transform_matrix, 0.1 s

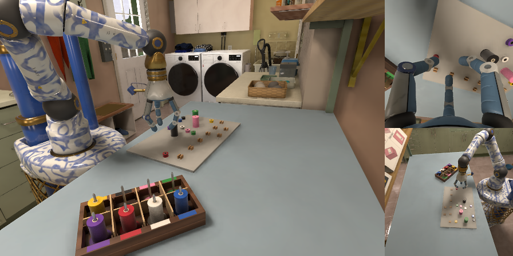R 400 150 103, 0 -1 -100, 8 100 -1, 45, tips 0 -31 146, 27 15 147, -26 16 147. Base. Camera 876 -316 365, -55 74 -39, 81 58 -5
matrix: -0.996 0.085 0.000 0.400 0.085 0.996 -0.015 0.150 -0.002 -0.015 -1.000 0.103; gripper: 0.045; thumb: 0.000 -0.031 0.146; index: 0.027 0.015 0.147; middle: -0.026 0.016 0.147
base: 0.000 0.000 0.000

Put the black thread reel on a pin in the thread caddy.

matrix: -1.000 -0.029 -0.002 0.380 -0.029 1.000 -0.007 0.200 0.002 -0.007 -1.000 0.099; thumb: 0.000 -0.030 0.146; index: 0.027 0.016 0.147; middle: -0.027 0.016 0.147
